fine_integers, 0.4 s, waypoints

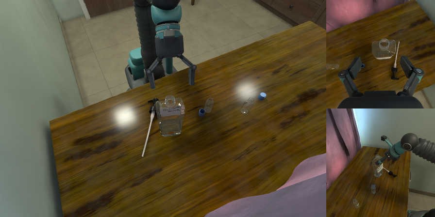R 498 -106 184, 64 -24 -73, -36 -93 -2, 96. Camera 788 -257 578, -50 20 -84, 43 90 -4
49783,-10564,18429,27648,-5303,10954,9600

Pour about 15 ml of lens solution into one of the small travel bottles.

49782,-10597,18395,27487,-5051,11121,9600
